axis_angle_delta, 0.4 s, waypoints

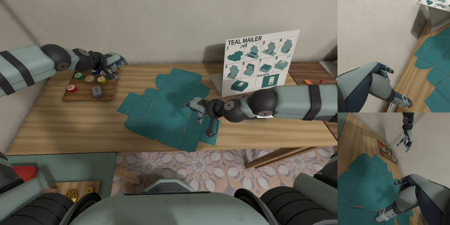R 418 -102 153, 13 12 -98, 73 66 18, 57, tips 13 -8 104, 13 86 105, 5 37 63, -8 34 56. L 620 203 213, 23 -11 -97, -88 40 -25, 52, tips 13 5 105, 13 -83 105, 5 -37 62, -8 -34 55. Base. Head -1 58. Camera 121 1 644, 53 -1 -85, -2 -100 0

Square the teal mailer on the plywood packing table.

right position: -3.0 -0.9 -4.0; rotation: 0.13 -0.05 0.99 6.6; gripper: 5.1; thumb: 0.0 0.4 0.1; index: 0.0 -0.4 0.1; middle: 0.0 0.0 -0.1; ring: 0.0 0.0 0.0
left position: 4.9 -3.1 -8.0; rotation: 0.16 0.38 0.91 3.7; gripper: 5.2; thumb: 0.0 0.0 0.0; index: 0.0 0.0 0.1; middle: 0.0 0.0 0.1; ring: 0.0 0.0 0.0
base: 0.0 0.0 0.0
head: 0.1 0.0
